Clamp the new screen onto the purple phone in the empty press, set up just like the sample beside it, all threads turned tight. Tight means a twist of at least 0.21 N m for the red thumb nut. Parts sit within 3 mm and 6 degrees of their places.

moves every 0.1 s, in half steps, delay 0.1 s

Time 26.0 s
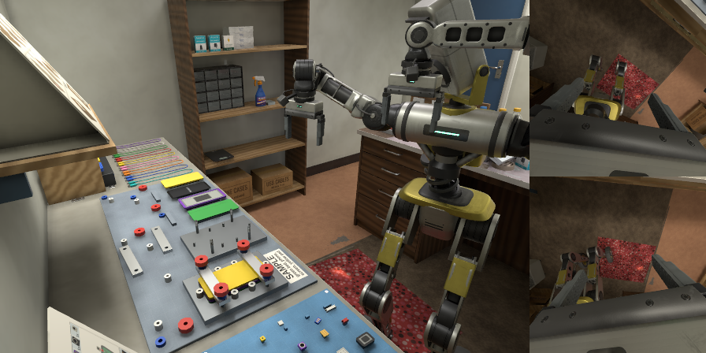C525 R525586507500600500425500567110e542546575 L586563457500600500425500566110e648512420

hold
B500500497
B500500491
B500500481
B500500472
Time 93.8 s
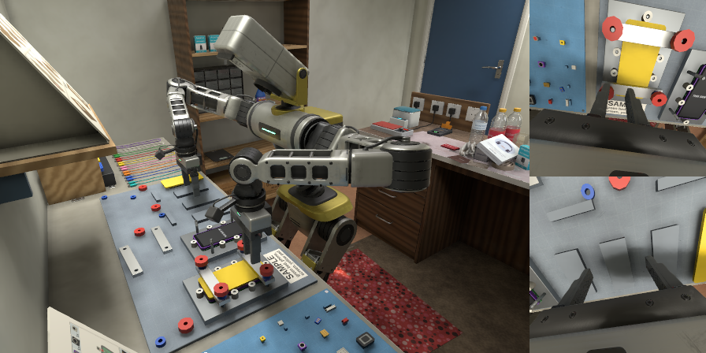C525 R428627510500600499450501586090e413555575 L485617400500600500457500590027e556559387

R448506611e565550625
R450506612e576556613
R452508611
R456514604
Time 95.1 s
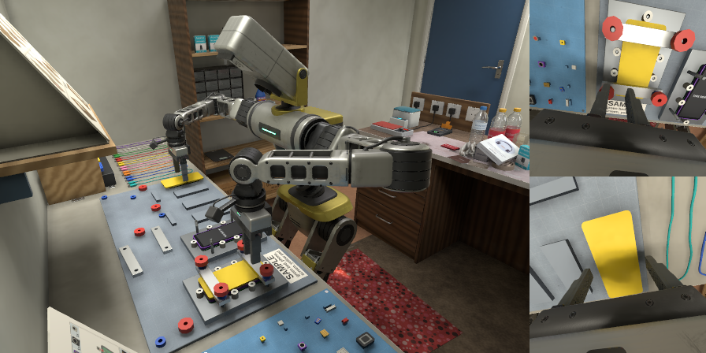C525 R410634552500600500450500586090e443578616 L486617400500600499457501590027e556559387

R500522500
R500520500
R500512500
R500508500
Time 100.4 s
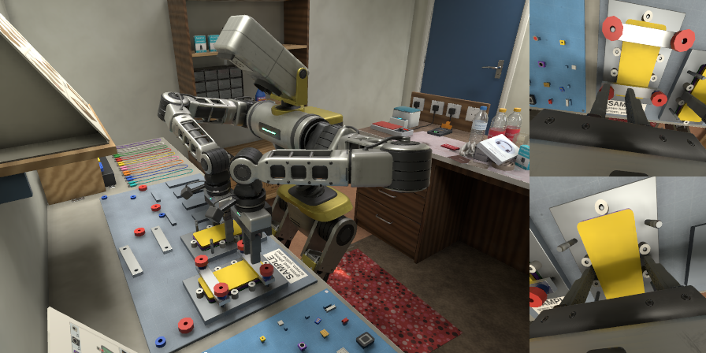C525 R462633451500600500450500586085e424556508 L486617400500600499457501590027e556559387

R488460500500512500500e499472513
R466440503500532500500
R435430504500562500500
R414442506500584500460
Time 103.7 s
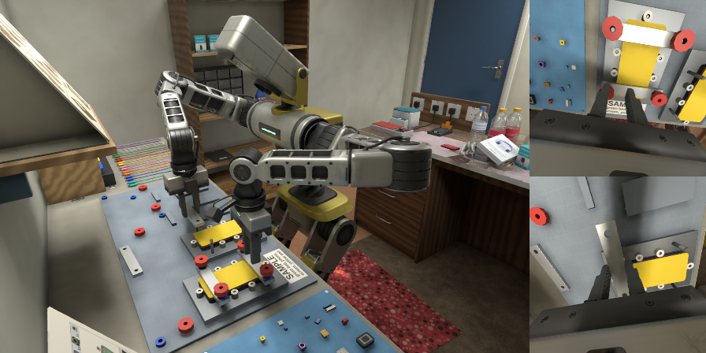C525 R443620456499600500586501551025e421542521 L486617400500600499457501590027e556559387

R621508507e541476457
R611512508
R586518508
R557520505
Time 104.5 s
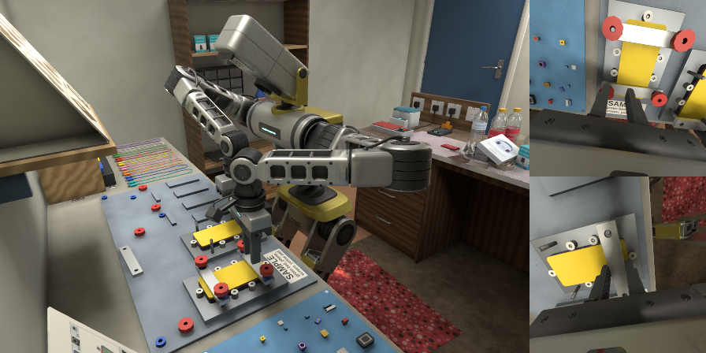C525 R474624458500600500586500551025e433538508 L486617400500600499457501590027e556559387

hold
R498502499
R498504499
R500512500
R500520500
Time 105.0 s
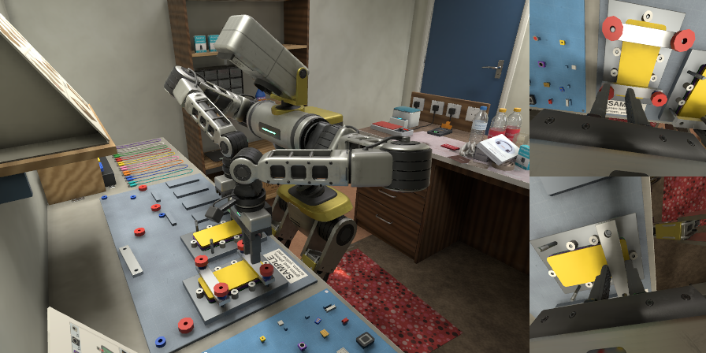C525 R474625458500600500586500551025e433538508 L486617400500600499457501590027e556559387

R499526502
R499528502
R500520500
R500510500
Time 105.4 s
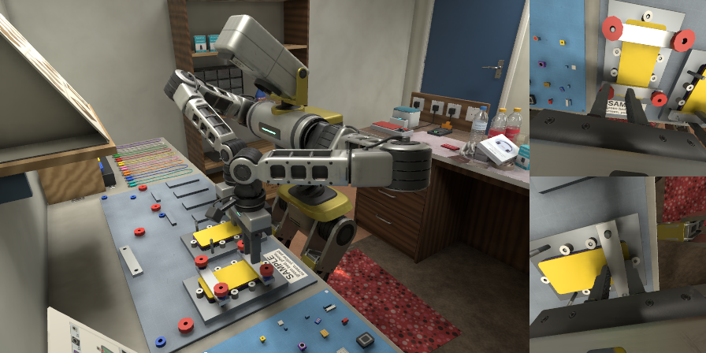C525 R474631458500600500586500551025e433540506 L486617400500600499457501590027e556559387

hold
hold
R500500500500500500512
hold
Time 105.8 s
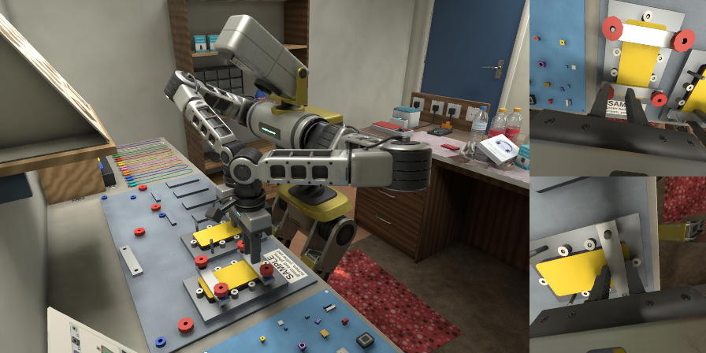C525 R474632458500600500586500551027e433541506 L486617400500600499457501590027e556559387

hold
hold
R500496500 L495500501500496500517
R493476505500496500500 L474500508500484500500
R479454513500492500500 L448500519502470501500
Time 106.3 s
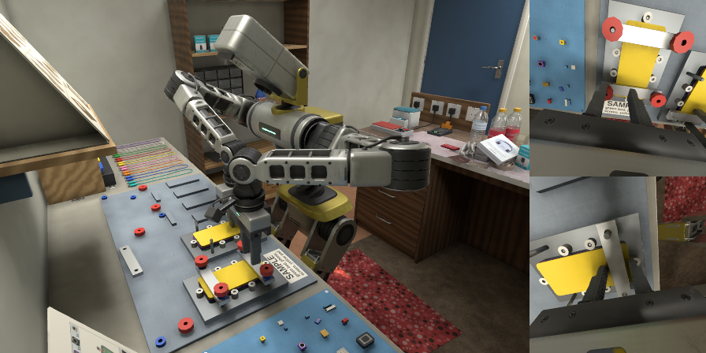C525 R474631458500600500586500551037e433541506 L484617400500600499454500589044e556559387

R454444529500482500500 L419500529502454501500
R430446545500472500500 L400500537500440500500e386456510
R411468555500466500500 L389500540500434500500e378460520
R402494562501462498500 L387500541500432500500e379470530
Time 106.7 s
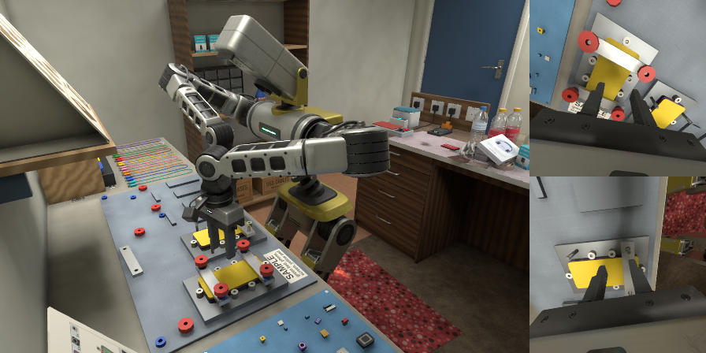C525 R462619465500600499577501564037e426537518 L466617407500600500424501565044e537551387

R400508562503460499500e452522595 L387504541502430501500
R399512564502460501500e464522595 L384506542501430503500
R401514563499460502500e470526596 L387518541501434503500
R401514563500460500500e477530593 L390530538500434500500
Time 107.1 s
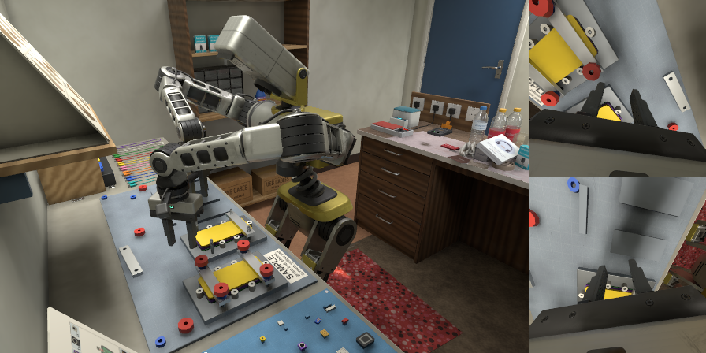C525 R439621479500600500554500584037e416541540 L440619416500600500402500518044e511547395

R400514562502460501500e484532588 L391538537500434500500
R400514562502460501500e492532583 L394542536499436502500
R400512562500460500500e499530578 L399542535499440502500
R400512562500460500500e502528568 L407538530499444502500
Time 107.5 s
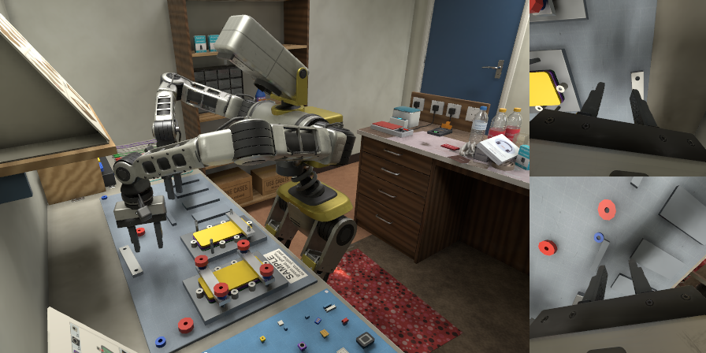C525 R417624493501600500527500596037e412548560 L417627425501600500405501470044e488553410

R400512562501460503500e505528560 L427532523499456502500
R400512562501460503500e506526550 L450524515499470502500
R401514563500458500500e507524541 L474514506499484502500
R402514562500460500500
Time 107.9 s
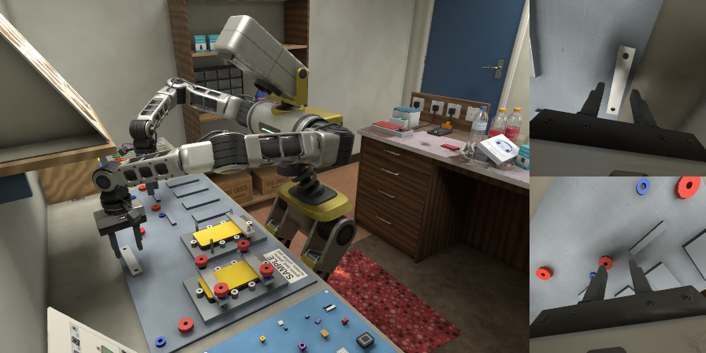C525 R395627507500600500497500600037e413554574 L403633430501600500417501444044e474565426

R407516557499462502500
R416520551501466503500
R436524539502474501500
R460524525502482501500
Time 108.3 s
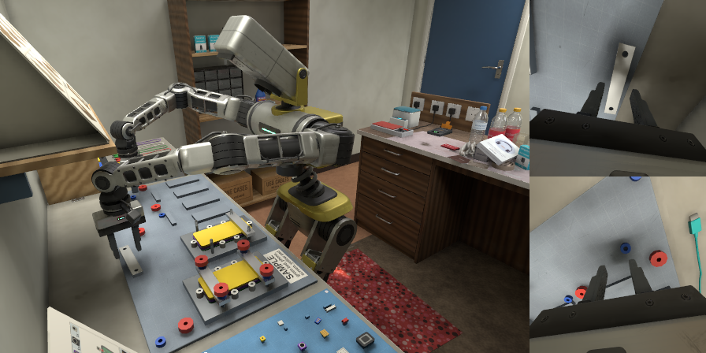C525 R375631519500600500471500596037e413560579 L402634430500600500418500443044e473566427

R481516510
hold
R500500500
hold
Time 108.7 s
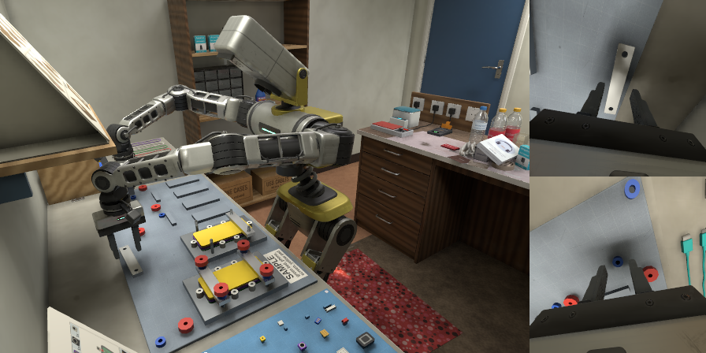C525 R372634522500600500465500594037e412562578 L402634430500600500418500443044e473565427

R500500500 L500502500
L502518501
L503534502
L502534501
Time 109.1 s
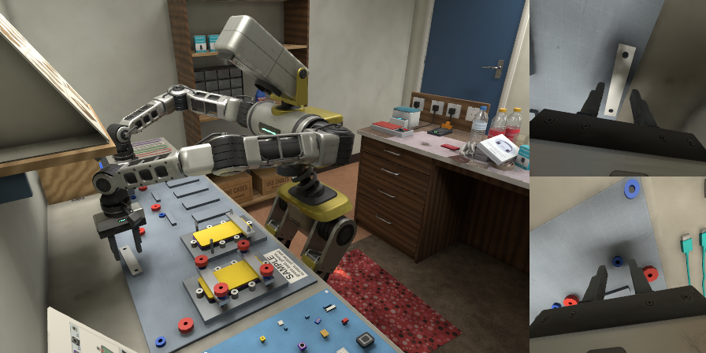C525 R372634522500600500465500594037e413562578 L402636430500600500418500443044e473566427

L500522500502500501500
L499512502
R500500500500498500500 L500506500500500500476
hold
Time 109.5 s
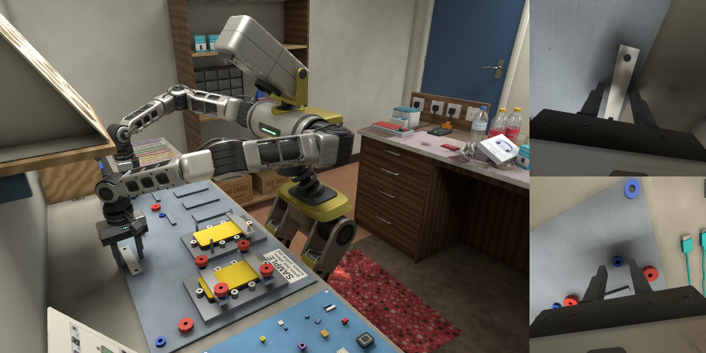C525 R372634522500600500465499594037e413562578 L403641430500600500418500443044e473569427

hold
L500500500500500500492
L503496502500500500490
L518478505500502500490
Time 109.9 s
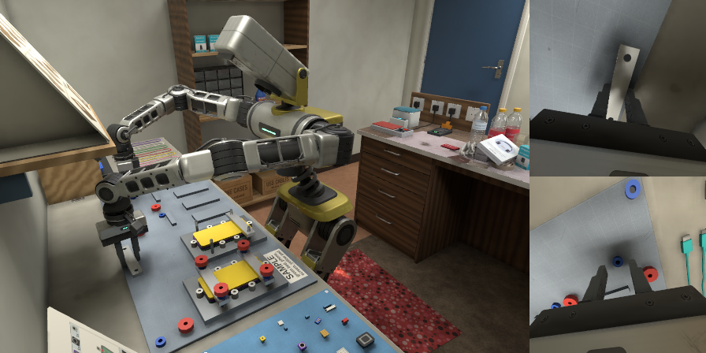C525 R372634522500600500465500593037e413562578 L403641430500600500418500443025e473569427

L538460510
L563454518500502500500
L583460524500504500500
L595460527501504498500
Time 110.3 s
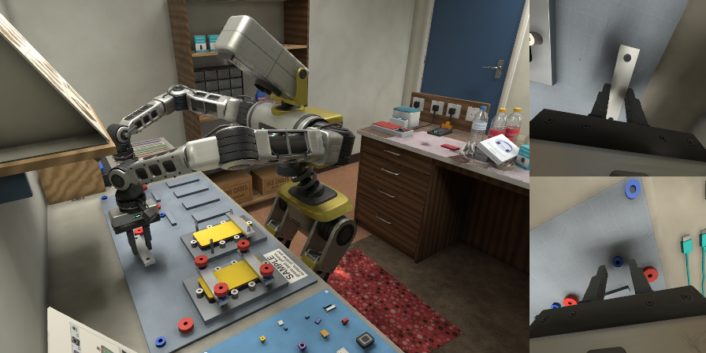C525 R372634522500600500465500594037e413562578 L413633433499600499417499444025e479559419

L608456529501504498500
L613456532501504498500e571434460
L613462532501506498500e568442470
L597480528e554460478
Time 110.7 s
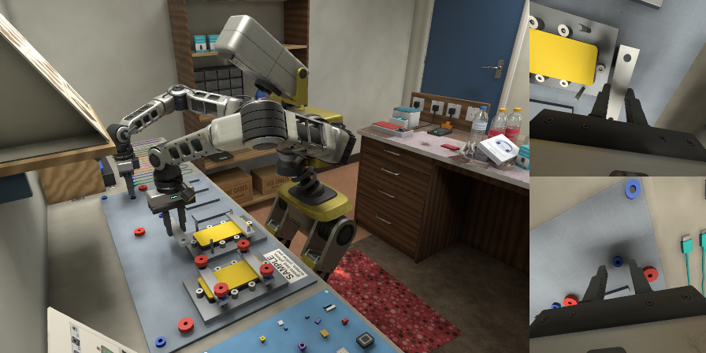C525 R372634522500600500465500594037e412562578 L436624440499600500415499447025e494544408

L571504520501502498500e534482485
L541514512501502498500
L518508505
hold
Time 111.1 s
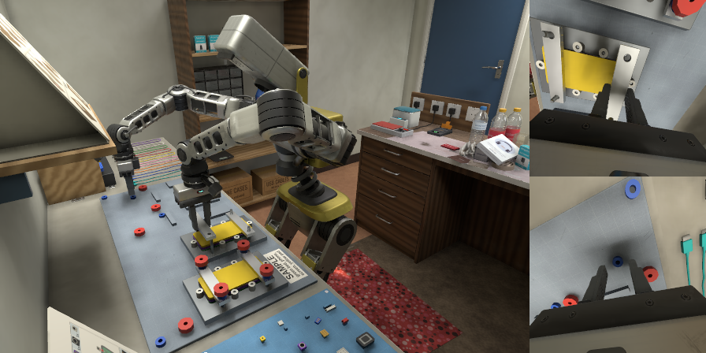C525 R372634522500600500465500594037e412562578 L450624444500600500414500449025e502539404

hold
hold
L501504498
L502510497
L501516498
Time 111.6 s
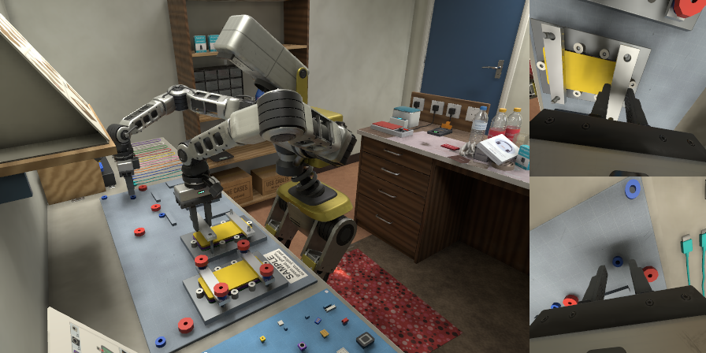C525 R372634522500600500465500594037e412562578 L450625443500600500414500449025e503539404

R500502500 L500520500
R500518500 L500526500
R500532500 L500528500
R500530500 L500520500
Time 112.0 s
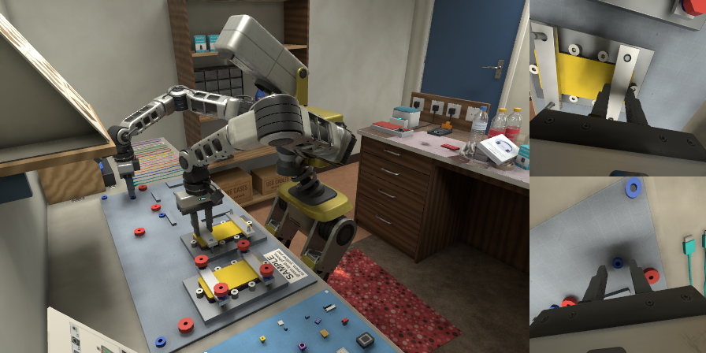C525 R372636522500600501465499594037e412562578 L450630443500600500414500449025e501541404

R502522501 L500510500
R502512501
R500504500
hold
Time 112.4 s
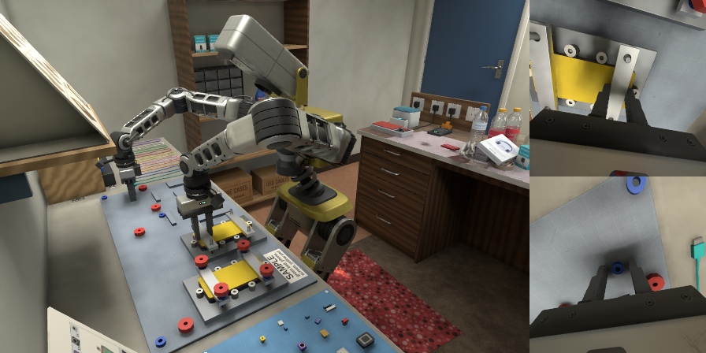C525 R372640522500600501465499594037e412564578 L450632443500600500414500449025e500542404

hold
R500500500498500499478 L500500500500498500512
hold
L500500500500500500500
R500500500500500500495
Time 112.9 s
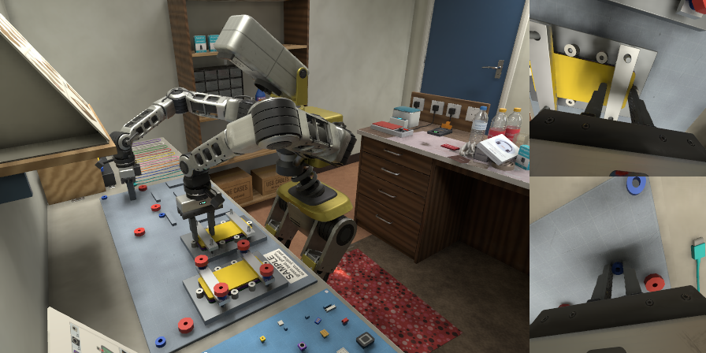C525 R372640522500600500465500594018e412564578 L450632443500600500414500449037e500542404

R503496499 L501496498
R516482493 L499476490500504500500
R533470482e506478506 L497454477500510500500
R559468465 L493442448500520500500
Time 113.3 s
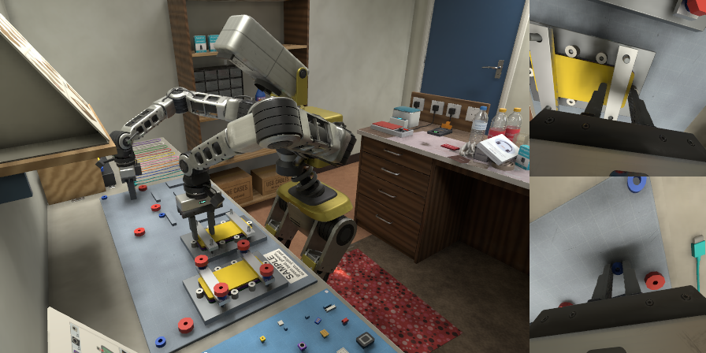C525 R373639521500600500465500594018e412564578 L450630442500600500413500450037e501542403

R585472452 L489444418500532500500
R595474446 L485458397500540500500e544508472
R598476446 L484476387498544499500e536516474
R601480445 L484490383498544499500e526524475
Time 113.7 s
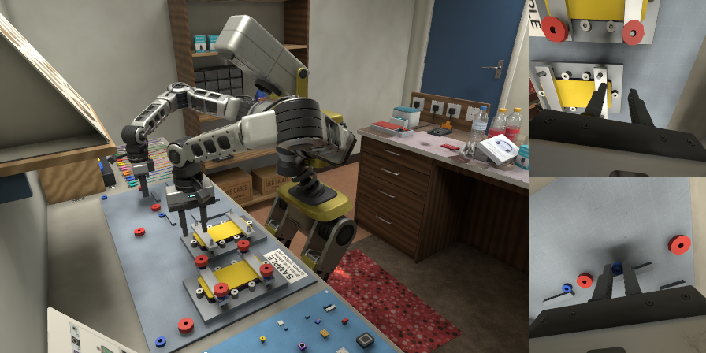C525 R390632512500600500465500594018e413559578 L448618426500600501405500470037e511541398

R602484443 L484500383500546500500e516528479
R602484443 L485514385500546500500
R601484445 L484528387497544501500
R600486447e497472429 L483540389497544501500
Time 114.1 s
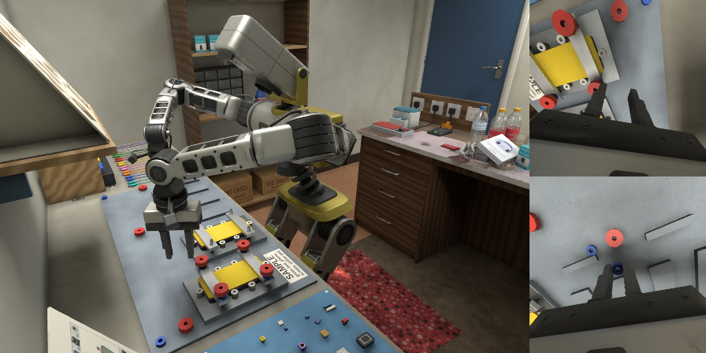C525 R412628500500600500464500593018e411554569 L445618400500600501400500504037e515548393

R601486445 L484544392497544501500
R600484442 L484544399499542502500
R601484445 L486542409499536502500
R601486445e518476404 L489540431498528499500
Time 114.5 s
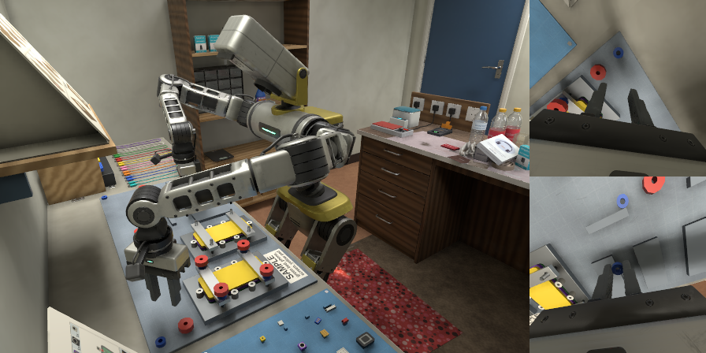C525 R435625487500600500464500593018e411548552 L442627376500600501406500535037e511558392

R601488445e526476402 L493532457498520499500
R594492448e533480406 L495518481
R584498454e533492415 L497506494
R565510463e527502433
